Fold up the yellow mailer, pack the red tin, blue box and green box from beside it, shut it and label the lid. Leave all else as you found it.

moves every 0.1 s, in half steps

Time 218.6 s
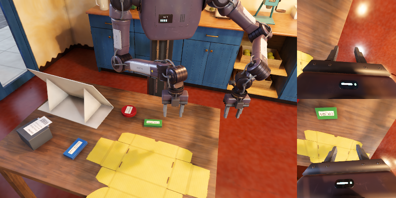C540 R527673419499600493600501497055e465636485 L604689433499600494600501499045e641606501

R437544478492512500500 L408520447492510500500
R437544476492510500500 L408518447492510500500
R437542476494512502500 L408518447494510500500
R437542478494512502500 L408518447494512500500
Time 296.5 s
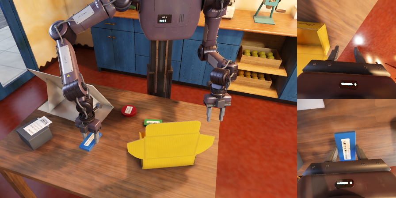C540 R433699406497600492593500464056e405592469 L579677417503596474600500510048e584636515

R594464506500484500500e513508477
R602472506500482500500
R602474506500482500500
R602476508500484500500
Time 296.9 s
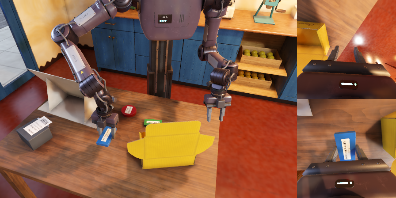C540 R454692406498600491597500477056e409595464 L579677417503597474600500510048e584637515

R602476508500484500500
R602476506500482500500
R604478504500482500500
R606482500500486500500e562522446
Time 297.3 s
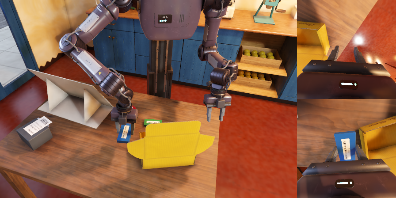C540 R476687407499600491599500489056e419603456 L579677417503596474600500510048e584637515

R606488496500488500500e566504433
R604492492500488500500e571490427
R602494490500488500500e578492433
R602496488500490500500e584492441
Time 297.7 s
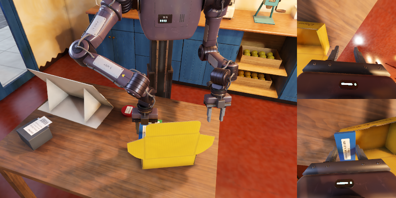C540 R499686405500600491600500499056e434603441 L579677417503597474600500510048e584636515

R604496488500492500500e590492449
R604496486500492500500e593496458
R602498488500490498500
R590496489498490498500
